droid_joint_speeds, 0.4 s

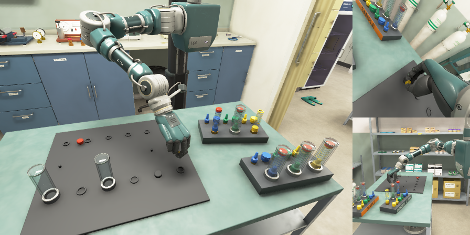R joints 92 72 -113 96 74 -31 21, 575 -343 68, 4 1 -100, 97 22 4, 4, tips 15 34 125, 25 54 125, 7 53 125, -10 42 59, -21 41 54. Torso joints 736. Base. Camera 952 -562 501, -72 39 -57, 45 89 4

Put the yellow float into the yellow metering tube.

[0.08, -0.21, 0.18, 0.41, -0.45, -0.41, 0.75, 1.00, 0.000, 0.000, 0.000, 0.000, 0.000, 0.000, 0.000, 0.000, 0.000, 0.000, 0.000, 0.000, 0.000, 0.000, 0.000, 0.013, 0.000, 0.000, 0.000]
